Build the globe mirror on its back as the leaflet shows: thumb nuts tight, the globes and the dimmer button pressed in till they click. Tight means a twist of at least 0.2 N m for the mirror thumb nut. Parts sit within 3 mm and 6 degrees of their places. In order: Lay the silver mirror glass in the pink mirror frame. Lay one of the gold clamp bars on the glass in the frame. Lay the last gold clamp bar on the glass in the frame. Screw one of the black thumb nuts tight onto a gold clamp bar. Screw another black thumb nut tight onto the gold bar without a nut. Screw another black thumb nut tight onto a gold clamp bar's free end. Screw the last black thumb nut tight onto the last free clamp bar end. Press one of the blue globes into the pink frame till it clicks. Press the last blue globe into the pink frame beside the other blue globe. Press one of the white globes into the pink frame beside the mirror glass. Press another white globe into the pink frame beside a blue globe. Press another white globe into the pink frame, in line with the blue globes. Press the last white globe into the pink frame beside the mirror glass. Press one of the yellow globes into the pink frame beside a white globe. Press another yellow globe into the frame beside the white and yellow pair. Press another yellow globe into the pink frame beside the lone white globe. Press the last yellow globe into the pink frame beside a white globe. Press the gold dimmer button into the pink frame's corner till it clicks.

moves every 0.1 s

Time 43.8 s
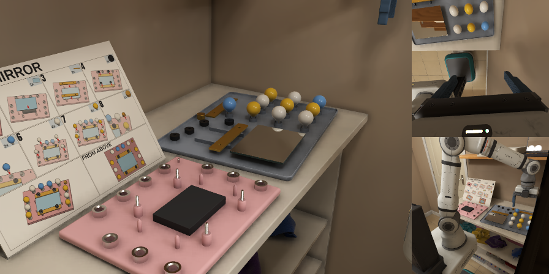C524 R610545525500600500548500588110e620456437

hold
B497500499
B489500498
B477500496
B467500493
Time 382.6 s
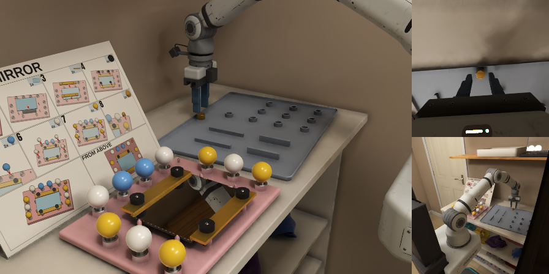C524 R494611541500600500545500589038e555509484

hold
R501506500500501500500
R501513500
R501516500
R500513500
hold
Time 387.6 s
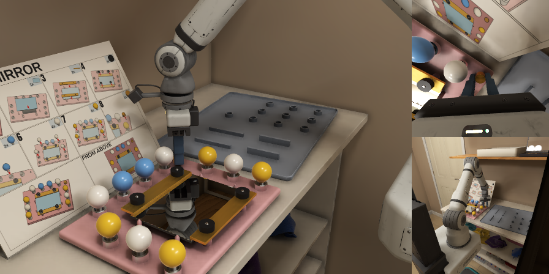C524 R483613466500600500488500599023e547489446

R500505500
hold
R500506500
hold
R499500500
R500500500
hold
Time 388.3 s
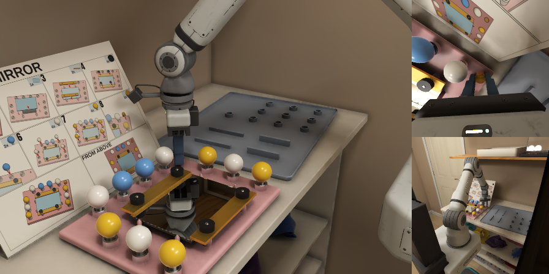C524 R483613466501600500488500599023e547489446

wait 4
R500499500
hold
hold
R500499500500500500515
R500499500500500500510
hold
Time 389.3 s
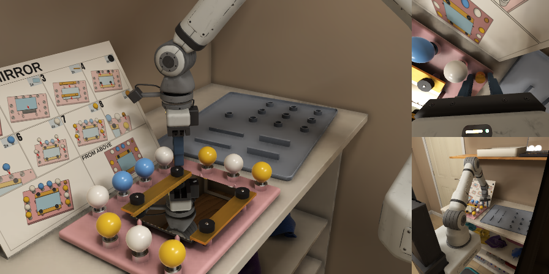C524 R483613466500600500488500599034e547489446

hold
R500496500
R500489500
R500478500
R500468500
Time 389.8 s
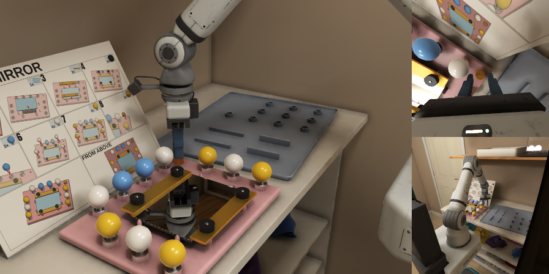C524 R483607466500600500488500599033e548487445

R501459499
R504454498
R510453496
R519456493
R525462491
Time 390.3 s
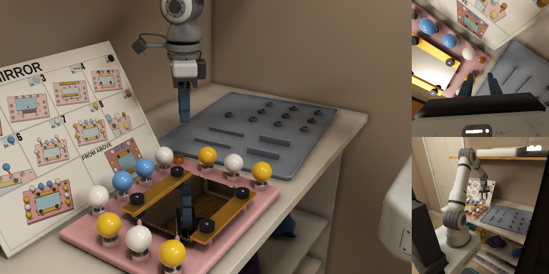C524 R488584464500600500488500599033e560475441

R527469490
R523477492
R516484494
R509491497
hold
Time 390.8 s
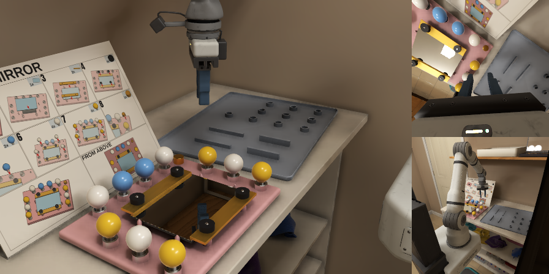C524 R497575461500600500488500599033e572467437

R501499500
R500500500
hold
hold
hold
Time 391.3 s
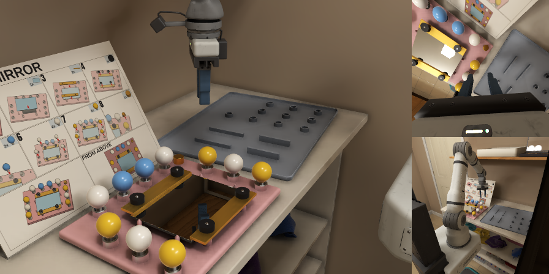C524 R497575461500600500488500599033e572467437

hold
hold
hold
hold
hold
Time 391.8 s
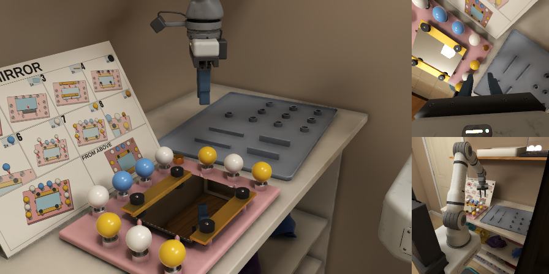C524 R497575461500600500488500599033e572467437

done
